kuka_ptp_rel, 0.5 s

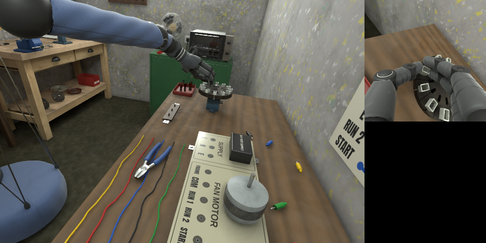R joints 54 39 -67 77 -16 -48 146, 1095 -340 125, 80 -16 -58, 13 -89 43, 5, tips 0 -16 176, 15 5 176, -15 17 178. Torso joints 862. Base. Camera 597 -1157 407, 36 79 -49, 93 -37 8

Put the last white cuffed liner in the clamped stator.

PTP_REL {A1 0.40, A2 0.10, A3 -0.89, A4 -0.05, A5 0.07, A6 0.14, A7 0.65}
GRIP(9.8)
SET_thumb({thumb_x 0.0, thumb_y -8.5, thumb_z 2.2})
SET_index({index_x 0.0, index_y 3.3, index_z 0.6})
SET_middle({middle_x 0.0, middle_y 12.0, middle_z 3.8})
